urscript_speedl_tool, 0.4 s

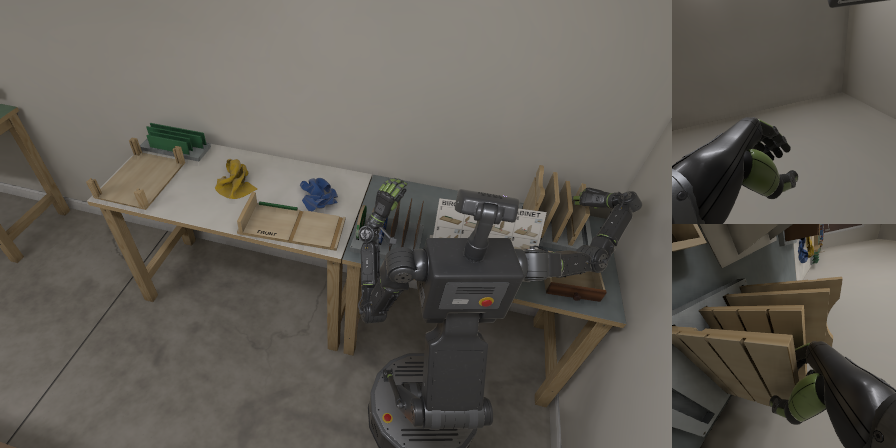R 1074 1333 1442, 21 70 68, -95 0 30, 32, tips 15 24 124, 24 70 125, 6 70 125, -10 40 66, -22 39 60. L 269 1153 1324, 68 -25 69, 16 97 19, 28, tips 15 -25 124, 22 -69 125, 4 -69 125, -13 -69 122, -28 -71 110. Base. Camera 1528, 1 71 70, 100 -1 0

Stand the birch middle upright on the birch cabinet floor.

speedl(in_tool([0.000, 0.000, 0.000, 0.00, 0.00, 0.00]), a=5) # right
rq_move(193) # right
set_thumb([0.000, 0.010, 0.000]) # right
set_index([0.000, -0.008, 0.000]) # right
set_middle([-0.001, -0.008, 0.000]) # right
set_ring([0.000, 0.000, 0.000]) # right
set_little([0.000, 0.000, 0.000]) # right
speedl(in_tool([0.000, 0.000, 0.000, 0.00, 0.00, 0.00]), a=5) # left
rq_move(180) # left
set_thumb([0.000, 0.000, 0.000]) # left
set_index([0.000, 0.000, 0.000]) # left
set_middle([0.000, 0.000, 0.000]) # left
set_ring([0.000, 0.000, 0.000]) # left
set_little([0.000, 0.000, 0.000]) # left
set_base([0.000, 0.000, 0.000])
